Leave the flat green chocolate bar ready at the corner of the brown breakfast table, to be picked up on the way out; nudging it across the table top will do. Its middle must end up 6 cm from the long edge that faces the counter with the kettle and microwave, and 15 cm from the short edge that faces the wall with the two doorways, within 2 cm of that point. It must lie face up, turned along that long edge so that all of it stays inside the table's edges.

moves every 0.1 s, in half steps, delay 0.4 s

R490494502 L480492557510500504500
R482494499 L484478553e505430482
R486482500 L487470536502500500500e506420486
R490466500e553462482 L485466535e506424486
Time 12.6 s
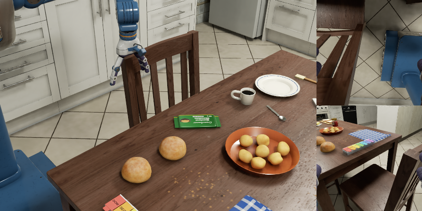C534 R369647392599515495496496400126t500425646i512574647m488574647e270573428 L475662545497600503425500434126t500575645i512426647m488426647e450591622

R490452502e548452486 L485456537e504426490
R490440504e542442487 L489442536e502424492
R488448504e549444484 L491442532e502420492
R486456502e557446480 L493442528e504416490
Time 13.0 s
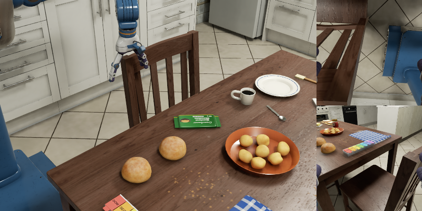C534 R368644392599515495495496400126t500425646i512574647m488574647e269570428 L474657547497600508425503434126t500575645i512426647m488426647e450585622

R486454500e557444480 L495440526e502418492
R488454500e557442480 L495442528e504414490
R488454504e559444480 L495440528496500496500e504414490
R488454504e559442480 L493442530e504416490
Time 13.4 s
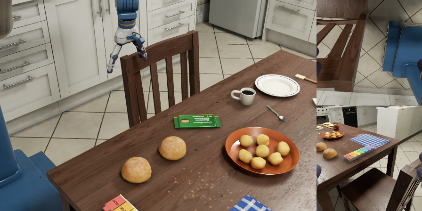C534 R369635392599515495495496400126t500425646i512574647m488574647e267563429 L473649548495599510425503434126t500575645i512426647m488426647e450579622

R488454502e559442480 L493442528e504414490
R488456502e561444480 L493442528e504416490
R488462502e565446478 L493448528e504412488
R486474504e573452474 L495460528e505406484
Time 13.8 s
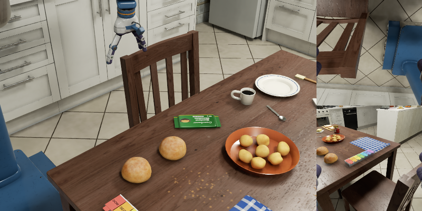C534 R369624392599515495495496400126t500425646i512574647m488574647e267552429 L473639548495599510425503434126t500575645i512426647m488426647e450567622

hold
R488494502
hold
hold
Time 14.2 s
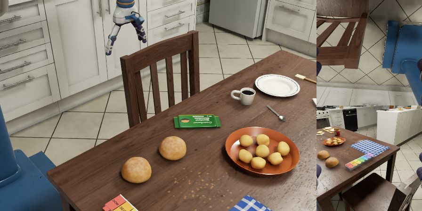C534 R368617392599515495495496400126t500425646i512574647m488574647e268544428 L474631547497600508425503434126t500575645i512426647m488426647e450558622

hold
L503478528500500490500t500492500i500505500m500505500
L505502530500494496500t500490500
L501518522502490502500t500496500i500505500m500505500
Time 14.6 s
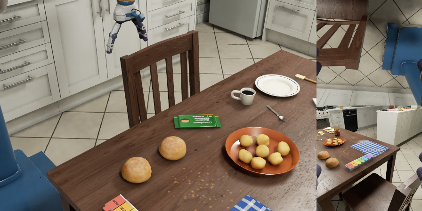C534 R368618392599515495495496400126t500425646i512574647m488574647e268544428 L474631547497600508425503434126t500575645i512426647m488426647e450558622

L516516513500486496500t500498500i500504500m500504500
L532512507498482486500t500499500i500504500m500504500
L542516507495478480500t500497500i500504500m500504500
L548516506495476476500t500498501i500502501m500502501
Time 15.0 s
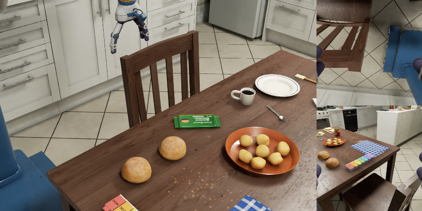C534 R368617392599515495495496400126t500425646i512574647m488574647e268544428 L477632547499600509428506431119t500567646i512431647m488431647e451545617

L550516502495476476500t500489502i500509502m500509502
L550516498495476476500t500498501i500503501m500503501
L552516494493476474500t500491501i500508501m500508501
L554516492493476474500t500505498i500496498m500496498
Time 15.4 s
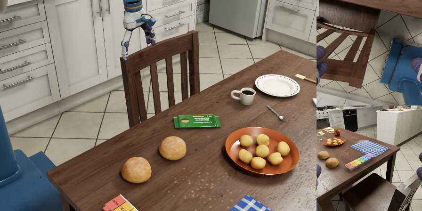C534 R368617392599515495495496400126t500425646i512574647m488574647e268544428 L488636544512599507441513421113t500566646i512436647m488436647e453534607

L556518490493476474500t500498500i500501500m500501500
L556520486493478472500t500506498i500494498m500494498
L555526482491480472500
L553530478491480474500
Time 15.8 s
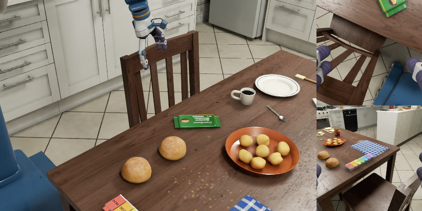C534 R368618392599515495495496400126t500425646i512574647m488574647e268544428 L499640540527596507457518412101t500559648i512441648m488441648e455529596

L553538474491478474500
L555546468489478472500t500501500
L553554466489480472500
L549560466489480474500
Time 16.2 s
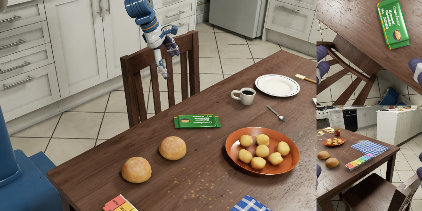C534 R368617392599515495495496400126t500425646i512574647m488574647e268544428 L513646534544590507475519405110t500564646i512437647m488437647e458527578

L541558469489482478500
L529546477491486482500
L516528489494490488500
L502508504
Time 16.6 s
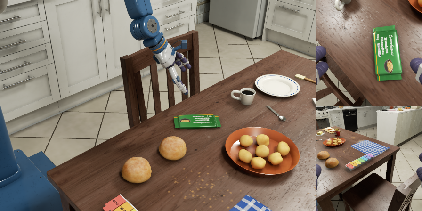C534 R368617392599515495495496400126t500425646i512574647m488574647e268544428 L526657525559580509494515401112t500565646i512436646m488436646e459537555

hold
hold
hold
hold
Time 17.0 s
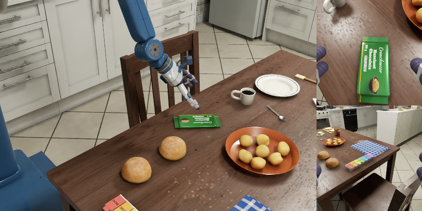C534 R369618392599515495495496400126t500425646i512574647m488574647e268544428 L532667519566575509504509400112t500565646i512436646m488436646e457552541

hold
L494494514
hold
hold
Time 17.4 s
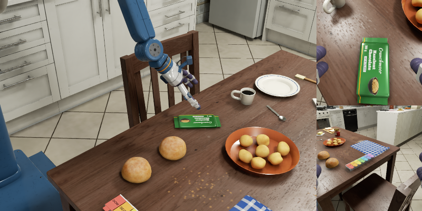C534 R368617392599515495495496400126t500425646i512574647m488574647e268544428 L532667519566575509504509400112t500565646i512436646m488436646e457552541

L494496510
hold
L496500510t500495500i500506500m500506500
L500518510
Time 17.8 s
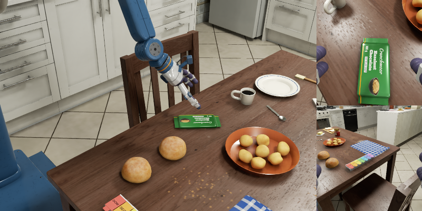C534 R368617392599515495495496400126t500425646i512574647m488574647e268544428 L532666520566575509504509400112t500565646i512436646m488436646e457551541

L504538510502500498500t500495500i500506500m500506500
L510556508i500505500m500505500
L510564508
L506562510500502500500t500498500
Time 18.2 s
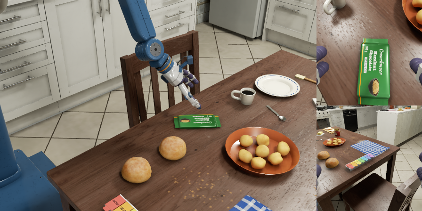C534 R368617392599515495495496400126t500425646i512574647m488574647e268544428 L533667520566575509504509400108t500563646i512438646m488438646e457552541

L500552510t500497500
L494542512t500499501i500503501m500503501
L490532512t500495501i500506501m500506501
L486522512t500499499i500500501m500500501
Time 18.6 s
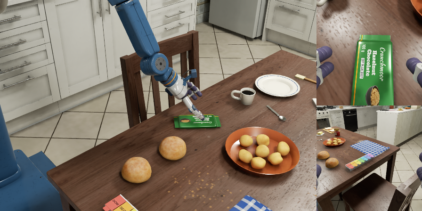C534 R369618392599515495495496400126t500425646i512574647m488574647e268544428 L538682519566575510504510401098t500559646i512444646m488444646e456570538

L484510513t500499499i500498500m500498500
hold
L482496515502500500500t500503500
R492496502 L482496515
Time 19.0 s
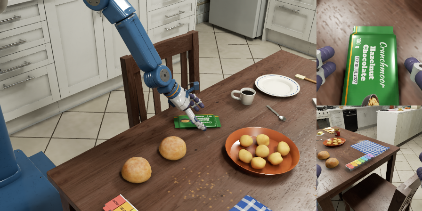C534 R368617392599515495495496400126t500425646i512574647m488574647e268544428 L539691519566575509503510401092t500556646i512447647m488447647e454581537

Lt500504500
Lt500495500i500506500m500506500
Lt500489500i500511500m500511500
Li500511500m500511500
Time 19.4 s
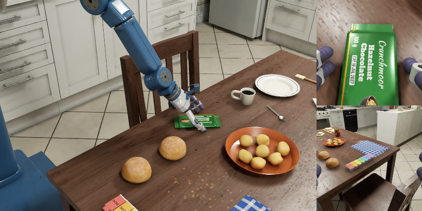C534 R368617392599515495495496400126t500425646i512574647m488574647e268544428 L539692518565575509504508400092t500554645i512445647m488445647e453584538

Lt500497501i500499500m500499500
Lt500496501i500501500m500501500
Lt500490500i500505500m500506500
Lt500485500i500511500m500511500
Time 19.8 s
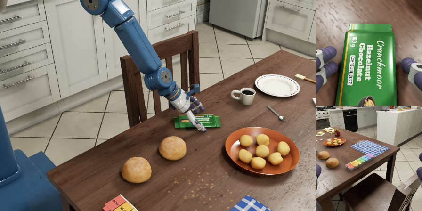C534 R368617392599515495495496400126t500425646i512574647m488574647e268544428 L539692518565575508503508400083t500551645i512451647m488451647e453584538

Lt500484499i500510499m500511499
Lt500486499i500509499m500512499
Lt500486499i500508499m500514499
Lt500488499m500513499
